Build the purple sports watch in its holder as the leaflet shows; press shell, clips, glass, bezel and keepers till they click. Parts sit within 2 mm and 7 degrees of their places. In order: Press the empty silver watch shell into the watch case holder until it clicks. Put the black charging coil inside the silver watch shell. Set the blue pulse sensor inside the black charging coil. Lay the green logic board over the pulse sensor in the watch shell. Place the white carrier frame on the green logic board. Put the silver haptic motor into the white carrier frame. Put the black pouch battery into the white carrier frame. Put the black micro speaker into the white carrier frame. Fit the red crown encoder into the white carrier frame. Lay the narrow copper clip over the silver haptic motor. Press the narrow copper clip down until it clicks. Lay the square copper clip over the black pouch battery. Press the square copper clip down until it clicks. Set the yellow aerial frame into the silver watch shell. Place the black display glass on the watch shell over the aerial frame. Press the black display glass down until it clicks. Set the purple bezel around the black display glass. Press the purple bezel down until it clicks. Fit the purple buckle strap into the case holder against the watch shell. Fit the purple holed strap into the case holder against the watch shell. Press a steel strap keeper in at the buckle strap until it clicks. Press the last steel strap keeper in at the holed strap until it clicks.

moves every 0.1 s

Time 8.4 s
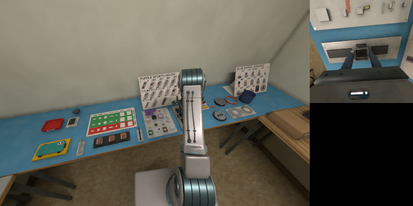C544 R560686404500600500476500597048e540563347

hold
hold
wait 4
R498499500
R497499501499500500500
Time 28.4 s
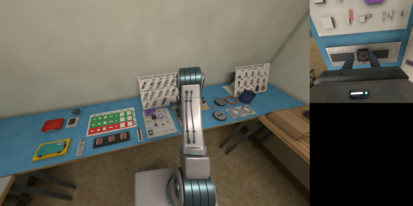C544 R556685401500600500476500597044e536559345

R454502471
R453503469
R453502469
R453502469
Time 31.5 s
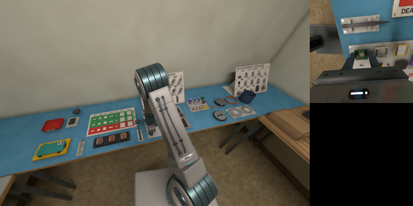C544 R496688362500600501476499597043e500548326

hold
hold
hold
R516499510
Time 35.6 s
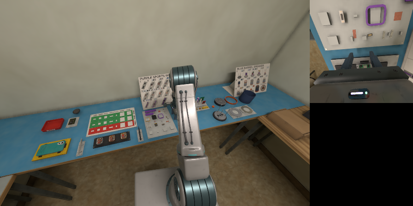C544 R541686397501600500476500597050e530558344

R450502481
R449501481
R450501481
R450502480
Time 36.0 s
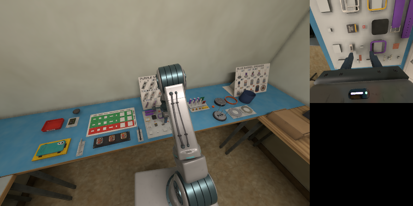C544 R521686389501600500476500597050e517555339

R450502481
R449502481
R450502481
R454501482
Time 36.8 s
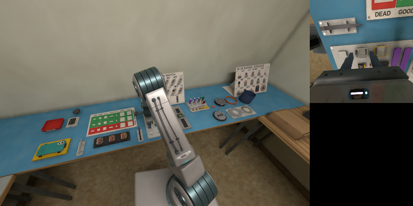C544 R492687378501600500476500597050e497554330

hold
R500504500
R500508500
R500508501
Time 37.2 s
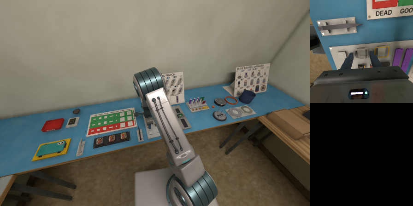C544 R492689378501600500476500597050e497555331

R500505500
R500502500
hold
R500500500500500500490
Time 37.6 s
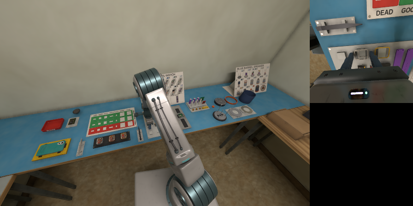C544 R492690378501600500476500597050e497556332

hold
R500500500
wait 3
R501493500
R500488500
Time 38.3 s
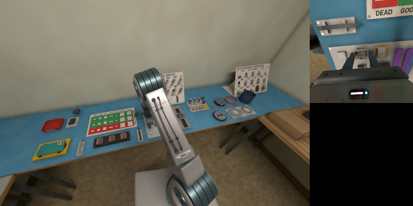C544 R492689378501600500476500597043e497556332

R500489500
hold
hold
hold
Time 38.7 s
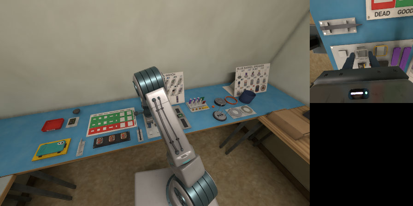C544 R492687378501600500476500597043e498554330

R517500506
R534499513
R547499518
R550499519
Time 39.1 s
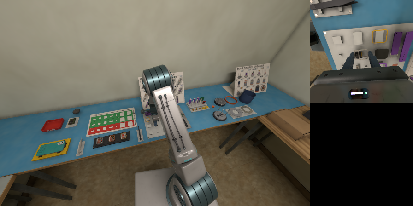C544 R506687384501600500476500597043e504554334

R551500519
R552499520
R553499520
R552499520
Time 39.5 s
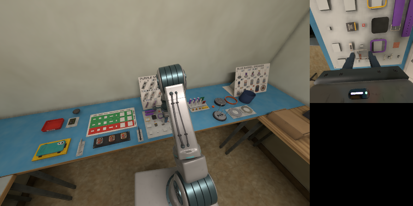C544 R527686392501600500476500597043e517556340

R552500520
R552499520
R552499520
R550500519
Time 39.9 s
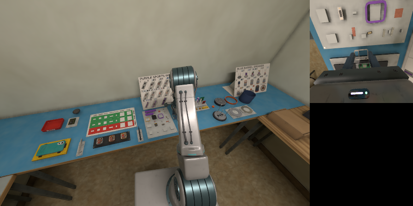C544 R548686400500600500476500597043e530559345

R543501516
R534501512
R519503507
R507504503
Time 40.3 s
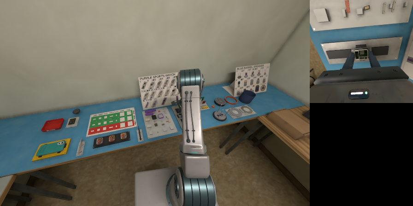C544 R560687404500600500476500597043e538563348

R500504500
hold
R500500500
hold
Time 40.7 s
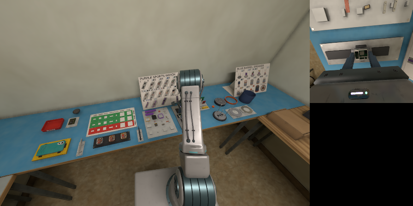C544 R560688404501600500476500597043e538564348

hold
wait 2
R500500500500500501510
R500500500500500501504
R500497500500500500500
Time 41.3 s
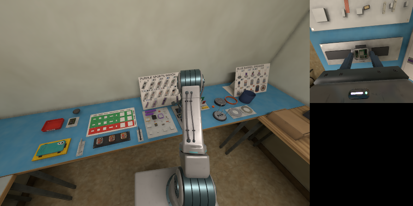C544 R560688404500600500476500597053e539564348

R500491500
R500490500
R500494499
hold
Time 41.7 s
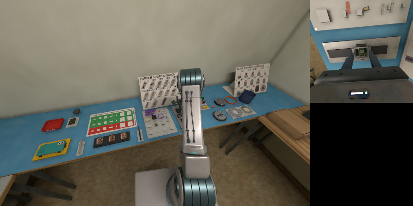C544 R560685404500600500476500597047e538562347

hold
hold
R487501493500500500470
R473501485
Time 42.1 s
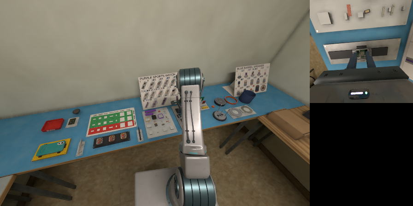C544 R558685403500600500476500597026e537562346

R462502478
R460502477
R459503476
R458502476500501500500
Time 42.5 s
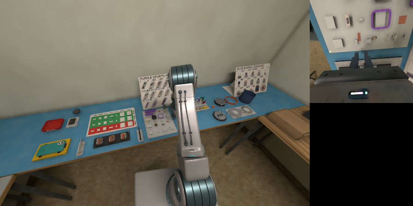C544 R540686393500600500476500597017e528557343

R458502476
R459502476
R462502478
R467502481
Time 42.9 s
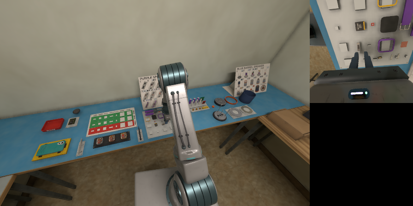C544 R526687384501600500477500597017e518553338

R480502488
hold
hold
hold
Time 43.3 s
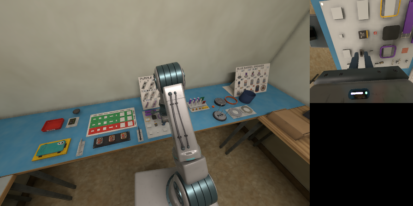C544 R521687381501600500477500597017e515552336

R500504500
R500508500
R500508500
R500505500500499500500
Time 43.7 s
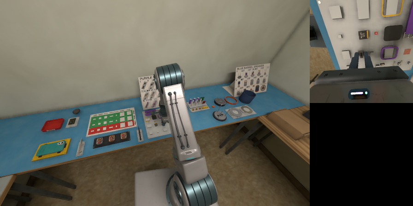C544 R521690381501600500477500597017e515554338

hold
hold
hold
R500500500500500500491
hold
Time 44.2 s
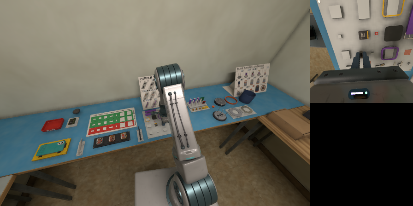C544 R521690381501600500476500597009e515554338

hold
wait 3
R500493500
R500488500
R500489500
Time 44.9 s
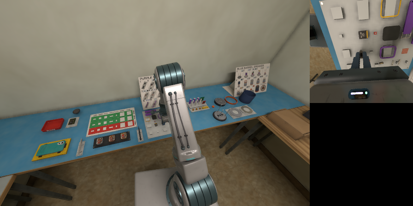C544 R521687382500600500476500597009e515553337

hold
hold
hold
R514499507e513501504
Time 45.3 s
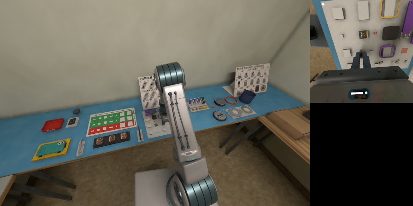C544 R521687382501600500476500597009e515552336

R529499514
R541499519
R543499520
R544499521
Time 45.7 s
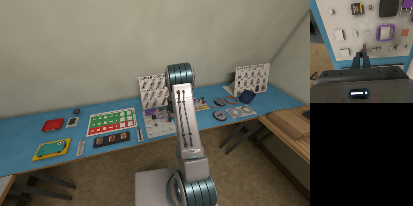C544 R537686389500600500476500597009e525554340

R545499521
R545499521
R543500520
R538501518
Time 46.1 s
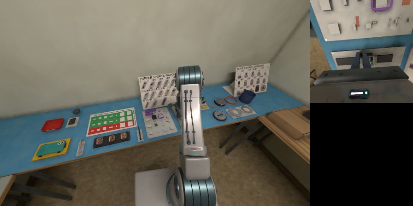C544 R555686398500600500476500597009e535558344

R530502514
R516504508
R505505503
hold
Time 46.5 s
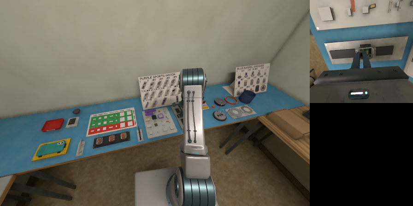C544 R561688401500600500476500597009e540562347

hold
hold
R500500500
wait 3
R500500500500499500505
hold
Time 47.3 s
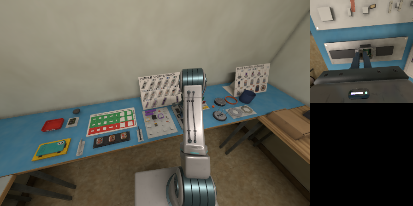C544 R561688401500600500475500597011e540562347

hold
hold
R500497500
R500492500500501500500
R500490500
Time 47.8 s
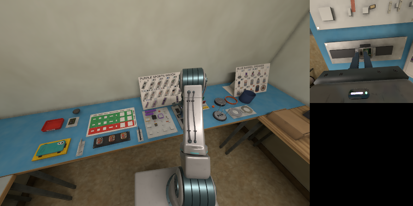C544 R561687401500600500475500597014e540561346

R500494499
hold
R500500500
hold
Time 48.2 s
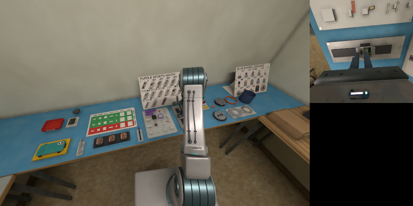C544 R561685401500600500476500597014e540560345

R492500497500500500519
R477501492
R463501487
R455501484
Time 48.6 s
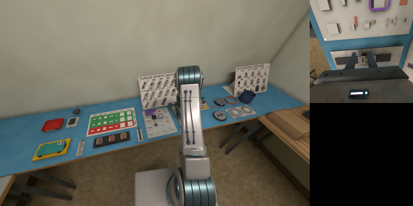C544 R550685397500600500476500597033e535558344

R453502483500499500500
R452502482
R452502482
R452502482
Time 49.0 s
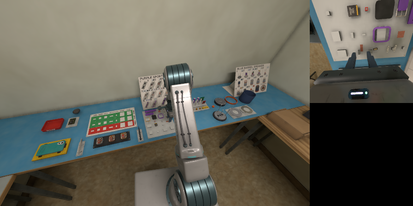C544 R531686390501600500475500597033e524555341

R452502483
R452502483
R454502483
R458502484500499500500
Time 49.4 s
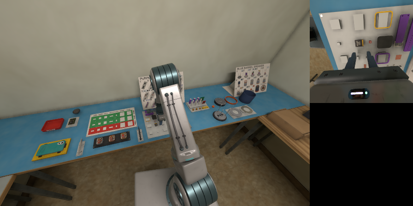C544 R514687384501600500475500597033e511553336

R469501488
R485500494
R497500499
hold
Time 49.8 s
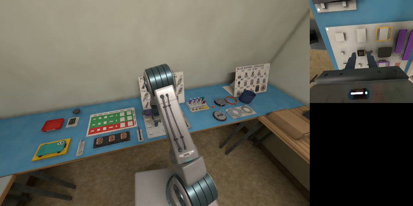C544 R506687381501600500474500597033e506553334

hold
R500504500
R500508500
R500509500
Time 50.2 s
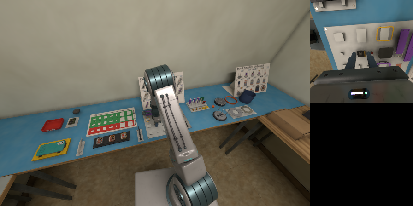C544 R506689381501600500474500597033e506554335

R500505500500499500500
hold
hold
R500500500
R500500500500500500490
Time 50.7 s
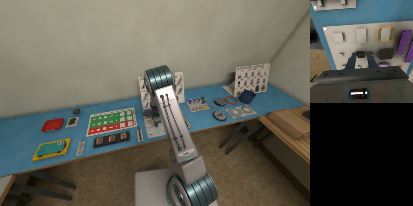C544 R506690381501600500473500596033e506555336

hold
hold
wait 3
R500493500
R500488500
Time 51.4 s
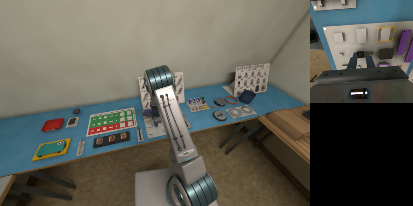C544 R506689381501600500473500596025e506554335

R500489500
hold
hold
hold
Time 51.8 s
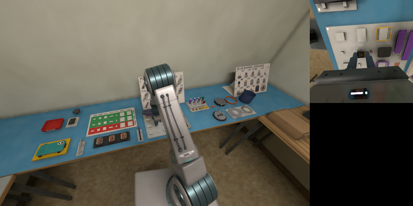C544 R506686381501600500473500596025e506553333

R516500507
R531500514
R544499520500501501500
R546499522
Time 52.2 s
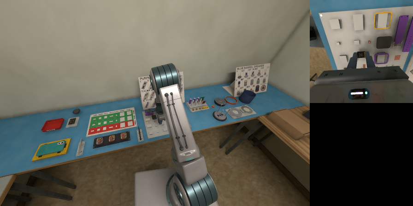C544 R516686385500600500474500597025e513554337

R548499522
R548499522
R548499523
R547499522500501499500
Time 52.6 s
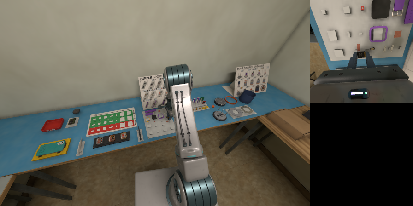C544 R536686395500600500474500597025e525557342

R547499522
R546499522
R541501519
R532503514
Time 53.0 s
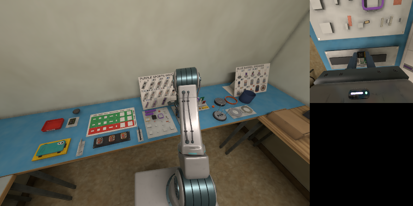C544 R554686403500600500475500597025e535562347

R517504508
R506505503
hold
hold
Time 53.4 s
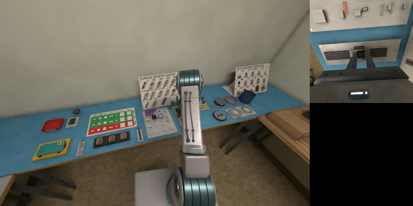C544 R559688405500600500475500597025e538565348

hold
hold
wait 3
R500500500500500501505
hold
